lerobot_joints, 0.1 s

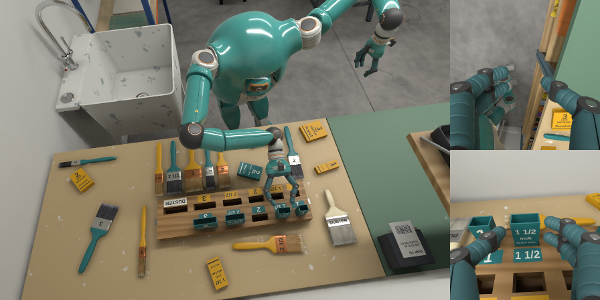R joints 107 55 -89 113 -162 91 19, 650 -158 115, 90 -25 -35, -27 -96 0, 49, tips 0 -34 146, 12 33 147, -12 32 147. L joints 109 134 -70 134 -64 93 18, 277 422 177, -1 1 -100, 99 -16 -1, 41, tips 0 29 146, 12 -29 147, -12 -29 147. Torso joints 398. Base. Camera 842 -411 1010, -46 14 -88, 37 93 -5
{"right_j1.pos": 106.9, "right_j2.pos": 54.8, "right_j3.pos": -89.4, "right_j4.pos": 113.3, "right_j5.pos": -162.4, "right_j6.pos": 91.5, "right_j7.pos": 18.6, "right_grip.pos": 39, "right_thumb_x.pos": 0.0, "right_thumb_y.pos": -33.7, "right_thumb_z.pos": 145.6, "right_index_x.pos": 11.5, "right_index_y.pos": 32.5, "right_index_z.pos": 147.0, "right_middle_x.pos": -11.5, "right_middle_y.pos": 32.2, "right_middle_z.pos": 146.6, "left_j1.pos": 108.6, "left_j2.pos": 134.0, "left_j3.pos": -70.0, "left_j4.pos": 133.6, "left_j5.pos": -63.6, "left_j6.pos": 93.1, "left_j7.pos": 17.9, "left_grip.pos": 33, "left_thumb_x.pos": 0.0, "left_thumb_y.pos": 29.5, "left_thumb_z.pos": 145.9, "left_index_x.pos": 11.5, "left_index_y.pos": -28.7, "left_index_z.pos": 146.8, "left_middle_x.pos": -11.5, "left_middle_y.pos": -28.7, "left_middle_z.pos": 146.8, "t1.pos": 397.9, "forward.pos": 0.0, "left.pos": 0.0, "turn_left.pos": 0.0}

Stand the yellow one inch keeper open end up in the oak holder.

{"right_j1.pos": 108.6, "right_j2.pos": 56.8, "right_j3.pos": -88.1, "right_j4.pos": 118.7, "right_j5.pos": -157.9, "right_j6.pos": 94.9, "right_j7.pos": 19.3, "right_grip.pos": 26, "right_thumb_x.pos": 0.0, "right_thumb_y.pos": -25.7, "right_thumb_z.pos": 145.6, "right_index_x.pos": 11.5, "right_index_y.pos": 27.1, "right_index_z.pos": 147.0, "right_middle_x.pos": -11.5, "right_middle_y.pos": 25.3, "right_middle_z.pos": 146.6, "left_j1.pos": 108.0, "left_j2.pos": 129.9, "left_j3.pos": -69.2, "left_j4.pos": 133.2, "left_j5.pos": -63.9, "left_j6.pos": 92.5, "left_j7.pos": 21.1, "left_grip.pos": 33, "left_thumb_x.pos": 0.0, "left_thumb_y.pos": 29.4, "left_thumb_z.pos": 145.9, "left_index_x.pos": 11.5, "left_index_y.pos": -28.9, "left_index_z.pos": 146.5, "left_middle_x.pos": -11.5, "left_middle_y.pos": -28.9, "left_middle_z.pos": 146.5, "t1.pos": 398.7, "forward.pos": 0.2, "left.pos": -0.1, "turn_left.pos": 0.0}
